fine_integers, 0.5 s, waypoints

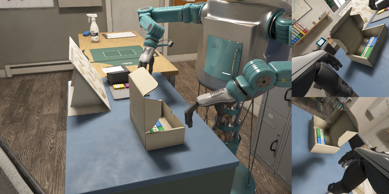R 436 -178 987, 2 -3 -100, 89 46 0, 63, tips 15 8 124, 21 85 125, 4 85 125. L 530 287 1003, 10 -9 -99, -75 65 -14, 61, tips 15 -9 124, 21 -85 125, 4 -85 125. Base. Camera 1042 739 1430, -49 -75 -45, -83 55 0
43571,-17836,98690,16099,26557,-270,6263,1502,769,12438,2135,8519,12527,394,8544,12530,52992,28739,100257,-12780,28062,-1954,6126,1506,-855,12431,2066,-8452,12505,404,-8511,12529,0,0,0

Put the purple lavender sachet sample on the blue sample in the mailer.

40351,-35445,96566,7373,29292,-918,6303,1512,741,12435,2134,8536,12528,393,8614,12522,52984,28747,100268,-12782,28058,-1937,6177,1516,-820,12432,2063,-8473,12505,404,-8531,12532,-5,0,0
